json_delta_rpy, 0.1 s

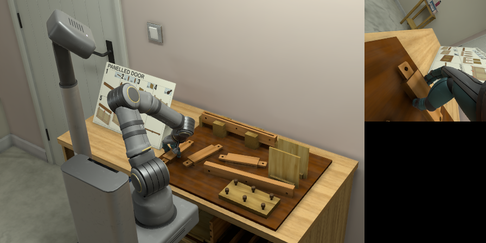R 402 189 30, 25 -1 -97, 6 100 0, 39, tips 13 14 105, 20 64 105, 6 65 105. Base. Camera -887 -927 1269, 65 53 -54, 60 -80 -6

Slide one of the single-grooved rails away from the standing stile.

{"arm": {"grip": 0.50, "index": {"index_x": 0.0, "index_y": 1.7, "index_z": 0.0}, "middle": {"middle_x": 0.0, "middle_y": 1.7, "middle_z": 0.1}}}
